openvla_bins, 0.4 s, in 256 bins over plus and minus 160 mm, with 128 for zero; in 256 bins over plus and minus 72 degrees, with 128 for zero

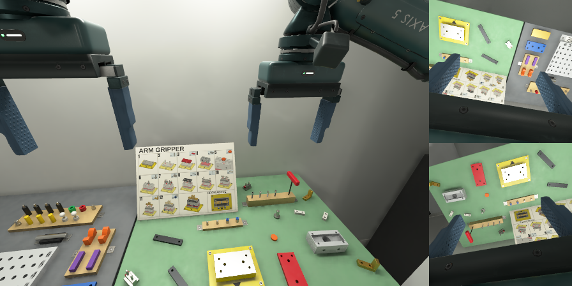R 127 -12 303, 0 90 44, -99 5 -10, 110. L -168 -3 208, 0 90 44, -99 5 -10, 110. Base. Head -6 26. Camera 600, 0 -90 -45

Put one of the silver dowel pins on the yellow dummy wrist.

128 128 128 128 128 128 255 128 128 128 128 128 128 255 168 138 129 128 128
